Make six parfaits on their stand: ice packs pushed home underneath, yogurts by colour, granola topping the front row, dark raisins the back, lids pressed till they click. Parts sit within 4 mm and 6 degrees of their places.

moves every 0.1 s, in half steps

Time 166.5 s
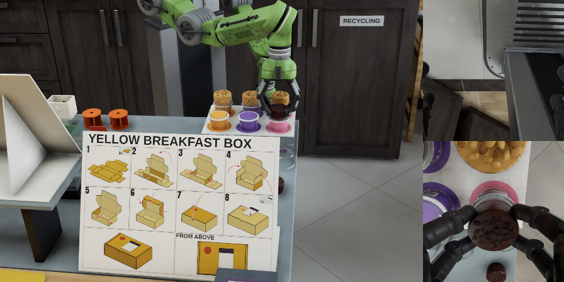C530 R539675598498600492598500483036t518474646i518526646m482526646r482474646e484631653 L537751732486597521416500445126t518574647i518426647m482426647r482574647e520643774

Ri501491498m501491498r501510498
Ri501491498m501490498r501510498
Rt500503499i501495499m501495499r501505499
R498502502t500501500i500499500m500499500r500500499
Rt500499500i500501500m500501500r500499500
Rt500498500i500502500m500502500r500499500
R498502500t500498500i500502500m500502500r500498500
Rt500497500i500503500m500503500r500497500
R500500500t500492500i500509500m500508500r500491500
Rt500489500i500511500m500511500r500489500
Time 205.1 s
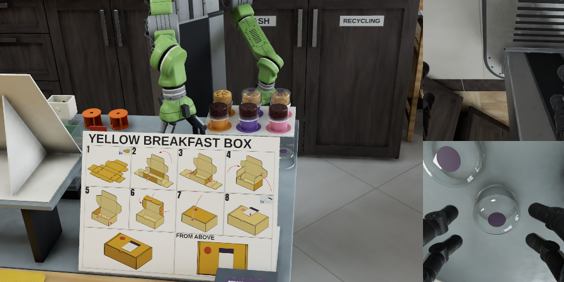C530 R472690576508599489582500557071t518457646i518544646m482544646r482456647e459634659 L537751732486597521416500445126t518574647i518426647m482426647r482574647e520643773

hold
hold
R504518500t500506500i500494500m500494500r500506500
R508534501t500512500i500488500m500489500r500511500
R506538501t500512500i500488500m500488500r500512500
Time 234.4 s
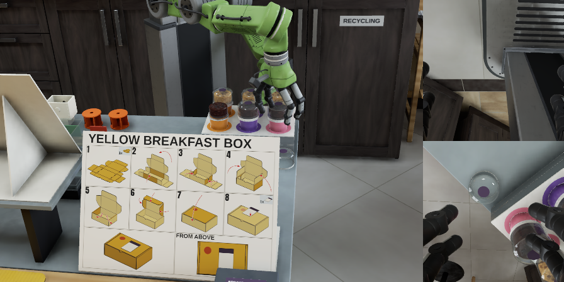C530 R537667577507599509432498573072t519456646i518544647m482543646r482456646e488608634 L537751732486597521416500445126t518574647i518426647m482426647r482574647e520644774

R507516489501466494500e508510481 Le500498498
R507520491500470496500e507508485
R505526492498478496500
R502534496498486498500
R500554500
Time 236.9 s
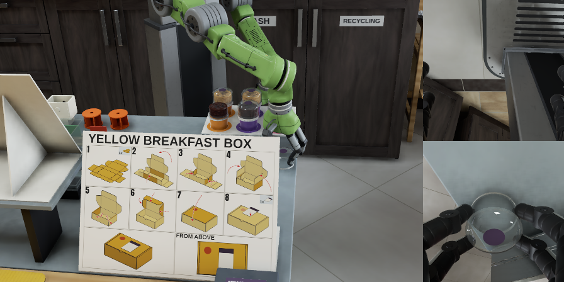C530 R539698574508599511416500554042t519472646i518530646m482529646r482472646e491620629 L537751732486597521416500445126t518574647i518426647m482426647r482574647e520644774

R498474502
R496444504502502500500
R493416505500510500500
R489404509500520502500
R485410515500528504500
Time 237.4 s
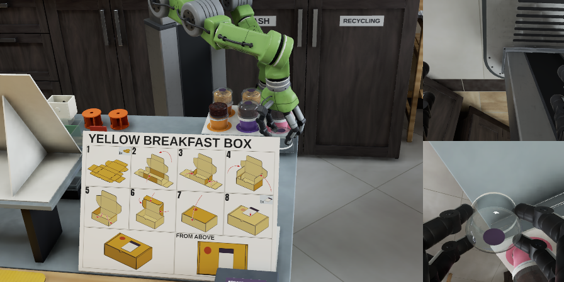C530 R538680575508599510422500562042t519472646i518530646m482529646r482472646e489617632 L537751732486597521416500445126t518574647i518426647m482426647r482574647e520644774

R480426516501534506500
R478444518501538506500
R478454516499538506500
R478464518501538506500
R480468518502538504500
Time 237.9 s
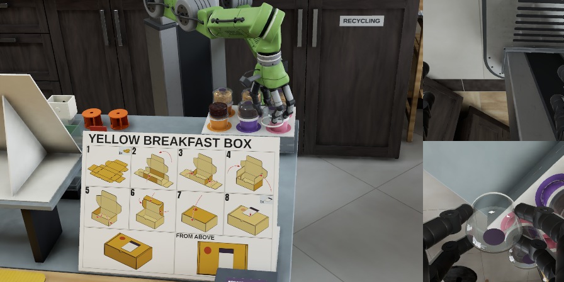C530 R532667580507600507448497585042t519472646i518530646m482529646r482472646e485615638 L537751732486597521416500445126t518574647i518426647m482426647r482574647e520644774

R478472518500538504500
R478476518499538506500e488494519
R478480518499538506500e488494517
R480482518500538504500
R478484516500538502500
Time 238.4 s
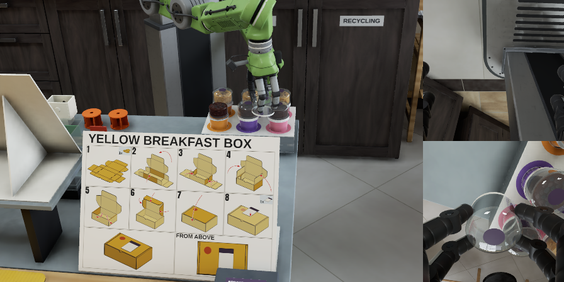C530 R527661584505600503482498598042t519472646i518530646m482529646r482472646e481615643 L537751732486597521417500445126t518574647i518426647m482426647r482574647e520643773

R478484516500538502500
R480488518500538504500
R480490518500536504500
R478490516498536502500
R478492516498538502500
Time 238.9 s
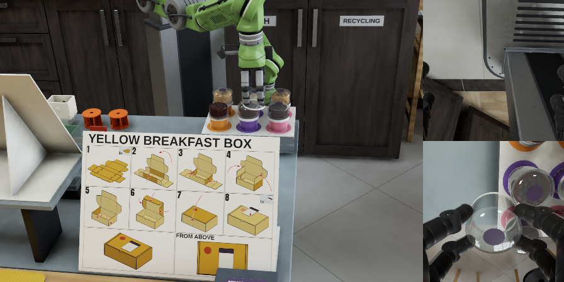C530 R521658588504600500518499598042t519472646i518530646m482529646r482472646e477617649 L537751732486597521416500445126t518574647i518426647m482426647r482574647e520643774

R480492518500538504500
R480494518500536504500
R480494516498536502500
R478496516498538500500
R478498518498538500500
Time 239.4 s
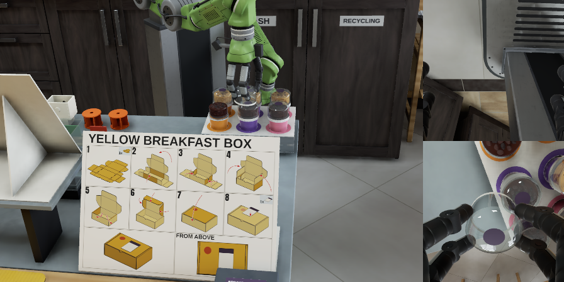C530 R515657592503600497551501586042t519472646i518530646m482529646r482472646e473619654 L537751732486597521416500445126t518574647i518426647m482426647r482574647e520643774

R478498516498538500500
R480498516498538500500
R480500516498536500500
R480502518498536502500
R478502516498538502500
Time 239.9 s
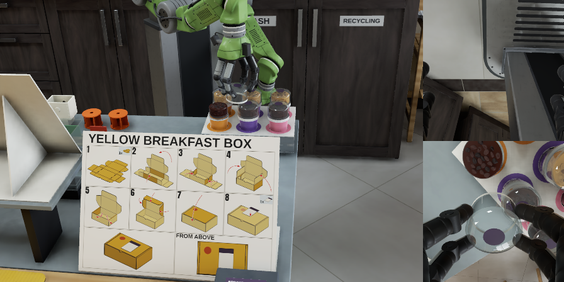C530 R510657596501600494578503563042t519472646i518530646m482529646r482472646e470623659 L537751732486597521416500445126t518574647i518426647m482426647r482574647e520643774

R480502516498538500500
R480504516498538500500
R478506518498538500500
R480506516496536498500
R480506516496536498500e484512521
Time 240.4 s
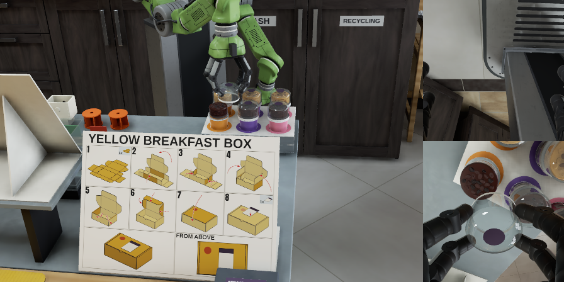C530 R504658600500600490595503531042t519472646i518530646m482529646r482472646e466627664 L537751732486597521416500445126t518574647i518426647m482426647r482574647e520643774

R480508518496538498500e484506525
R480510516496538498500e484506525
R480512516496536498500e484506523
R480512516496536498500e484506523
R481514514496536498500e484506523
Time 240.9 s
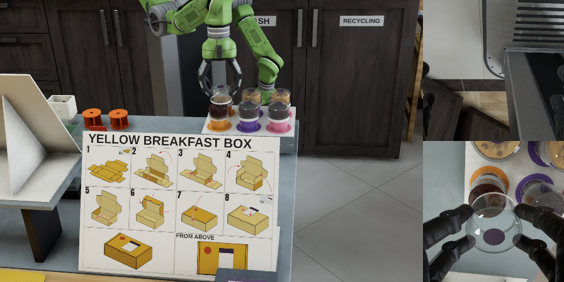C530 R499661604499599487600501499042t519472646i518530646m482529646r482472646e461629671 L537751732486597521416500445126t518574647i518426647m482426647r482574647e520643774

R483514512498530498500e488504521
R487512511498522500500
hold
R500502502500502500500
R500500500
hold
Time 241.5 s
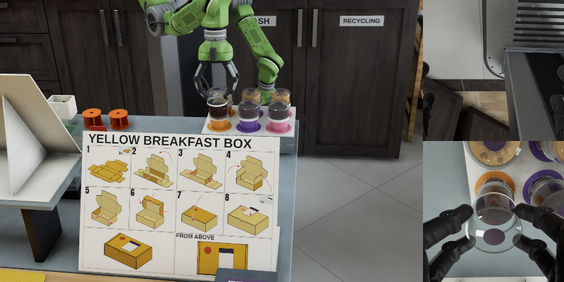C530 R496664606497599486598500482042t519472646i518530646m482529646r482472646e459630675 L537751732486597521416500445126t518574647i518426647m482426647r482574647e520643774

R500502500t499516495i501476492m501477493r501523493
R502506498i501476492m501477493r501523493
R502514498502500498500i501476492m501476493r501523493
R502528498i501476493m501476493r501523493
R500540500i501476493m501476493r501523493
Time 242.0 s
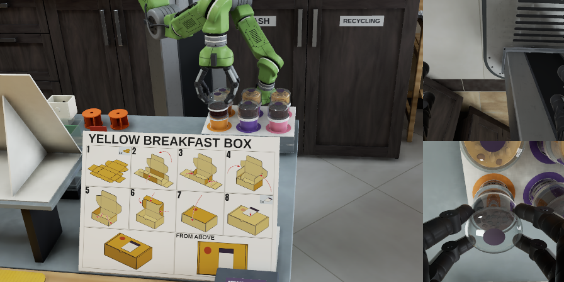C530 R497667606498599487598500482042t519472646i518530646m482529646r482472646e459632674 L537751732486597521416500445126t518574647i518426647m482426647r482574647e520643774

R500536500i501476493m501476493r501523493
R500526500i501476492m501476492r501523492
R500514500i501475492m501476492r501523492
Ri501475492m501476493r501523493
Ri501475492m501476493r501523493
Ri501475492m501476492r501523492
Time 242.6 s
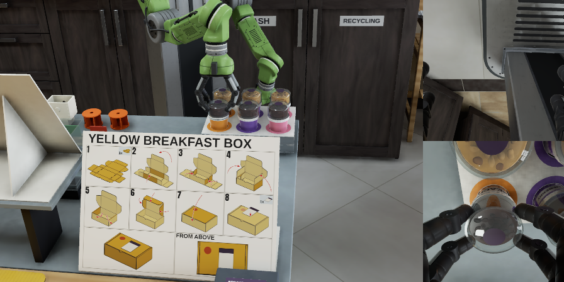C530 R497673606498599487598500483043t519472646i518530646m482529646r482471646e459636675 L537751732486597521416500445126t518574647i518426647m482426647r482574647e520643774

Ri501475492m501476492r501523492
R500506500i501475492m501476492r501523492
R500514500i501475492m501476492r501523492
R500520502i501476492m501476493r501523493
R498524502500500500500i501476493m501477493r501523493
R498524500
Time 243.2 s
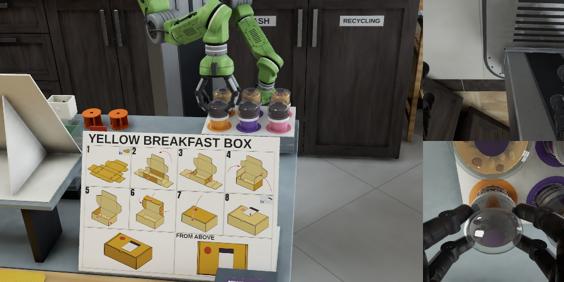C530 R497674606499599486598499482043t519471646i518529646m482529646r482471645e459637675 L537751732486597521416500445126t518574647i518426647m482426647r482574647e520643774

hold
hold
R500510500t500509498i500488497m500488497r500512497
R500500500t500501500i500499500m500499500r500501500
R500498500t500499500i500501500m500501500r500499500
Rt500499500i500501500m500501500r500499500
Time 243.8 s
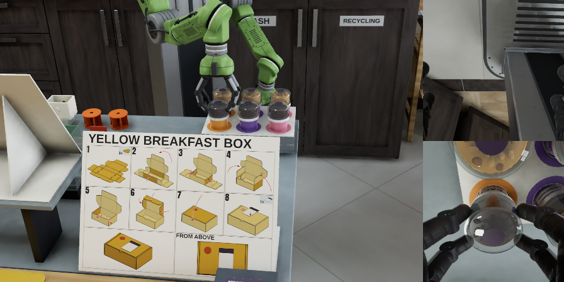C530 R497674606498599487598499482045t519470646i518531646m482530646r482469646e459636675 L537751732486597521417500445126t518574647i518426647m482426647r482574647e520643774

Rt500498500i500501500m500501500r500499500
Rt500498500i500502500m500502500r500498500
Rt499491500i500509500m500509500r500491500
Rt499488500i500512500m500513500r500486500
Rm500510500r500489500
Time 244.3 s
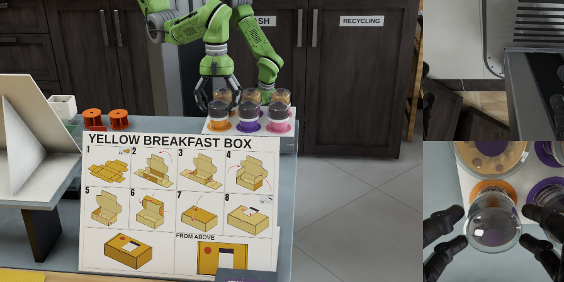C530 R497674606498599487598499482063t518461646i518539646m482539646r482460646e459636675 L537751732486597521416500445126t518574647i518426647m482426647r482574647e520643774

R498490500i500505500r500495500
R498464500r500500501
R500440500
R500434500
R500444500
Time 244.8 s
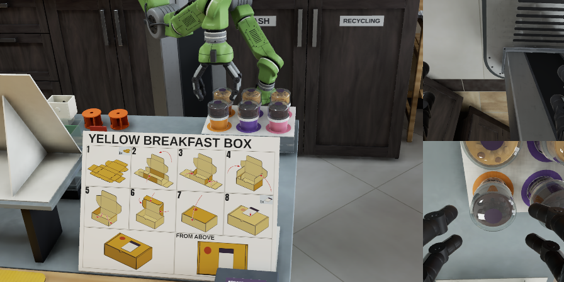C530 R497663606499599487598499482072t518456646i518544646m482544646r482456647e460631674 L537751732486597521416500445126t518574647i518426647m482426647r482574647e520643774

R500470500
R500492500
R500500500
hold
B499501500
B494506500
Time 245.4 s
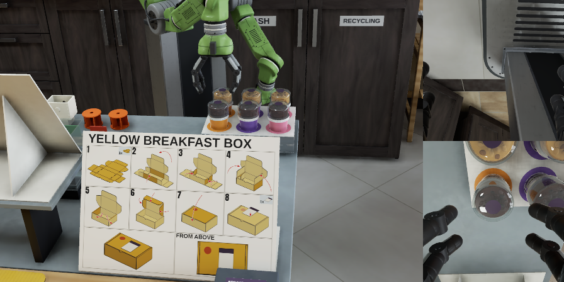C530 R497659606498599487598499482072t518456646i518544646m482544646r482456647e460628673 L537751732486597521416500445126t518574647i518426647m482426647r482574647e520643774

B485515500
B475524500
B466532500
B460538500
B456541500
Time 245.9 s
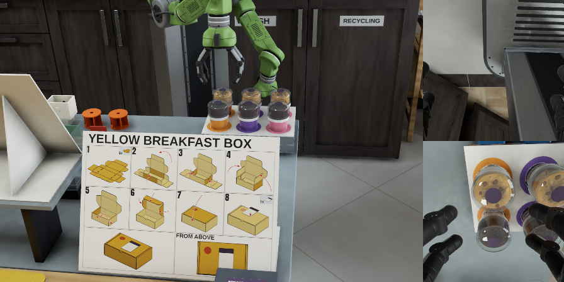C530 R500659625498599487598499482072t518456646i518544646m482544646r482456647e463628693 L541751752486597521416500445126t518574647i518426647m482426647r482574647e523643794

B455543500
B456542499
B459539499
B464534500
B471528500
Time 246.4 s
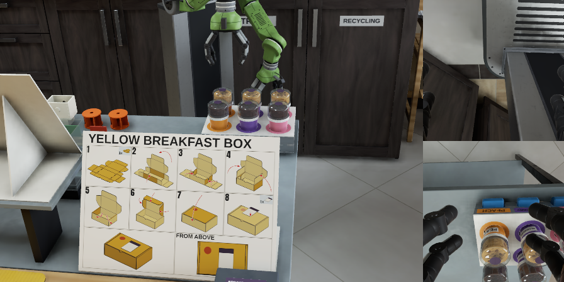C530 R506659655498599487598499482072t518456646i518544646m482544646r482456647e469628724 L546751781486597521416500445126t518574647i518426647m482426647r482574647e529643825

B479520500
B489511500
hold
hold
hold
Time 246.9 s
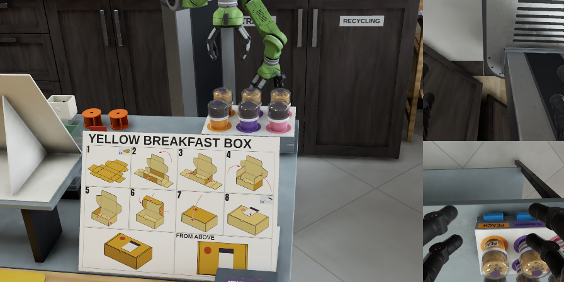C530 R508659664498599487598499482072t518456646i518544646m482544646r482456647e471628732 L548751791486597521416500445126t518574647i518426647m482426647r482574647e531643832

hold
hold
hold
hold
hold
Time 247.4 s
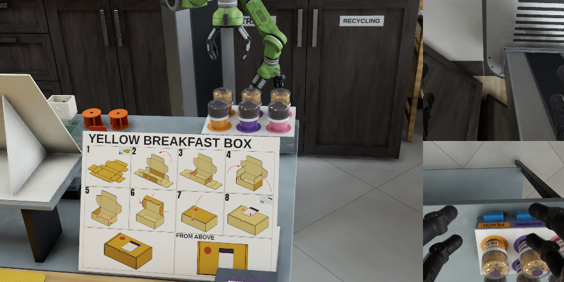C530 R508659665498599487598499482072t518456646i518544646m482544646r482456647e471628732 L548751791486597521416500445126t518574647i518426647m482426647r482574647e531643832

hold
hold
hold
hold
hold
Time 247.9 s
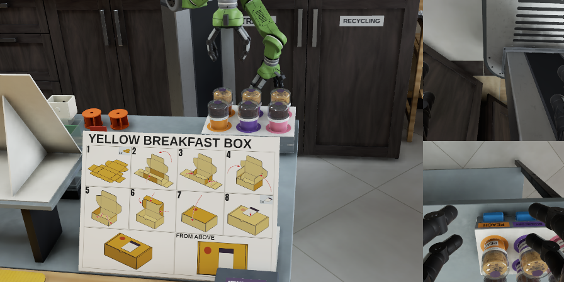C530 R508659664498599487598499482072t518456646i518544646m482544646r482456647e471628732 L548751791486597521416500445126t518574647i518426647m482426647r482574647e531643832

hold
hold
hold
hold
hold
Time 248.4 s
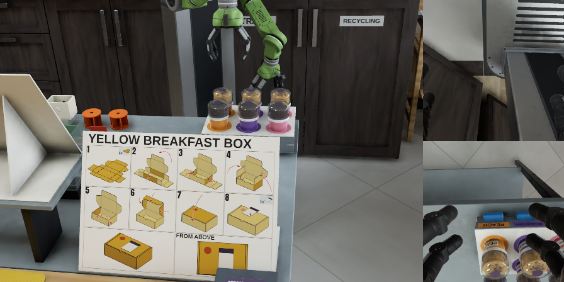C530 R508659664498599487598499482072t518456646i518544646m482544646r482456647e471628732 L548751791486597521416500445126t518574647i518426647m482426647r482574647e531643832

hold
hold
hold
hold
hold
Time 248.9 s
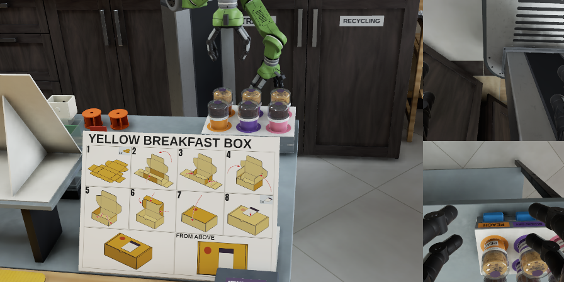C530 R508659664498599487598499482072t518456646i518544646m482544646r482456647e471628732 L548751791486597521416500445126t518574647i518426647m482426647r482574647e531643832

done
